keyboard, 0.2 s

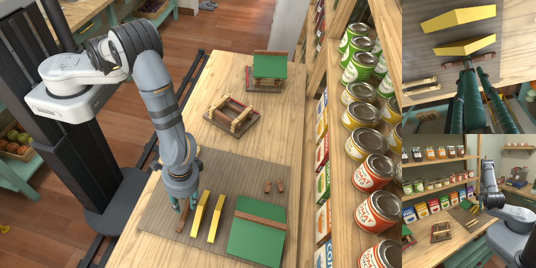R -58 762 350, 0 100 0, 24 0 -97, 41. Base. Camera 814, 0 76 65, 100 1 0

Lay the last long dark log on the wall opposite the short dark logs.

> f11
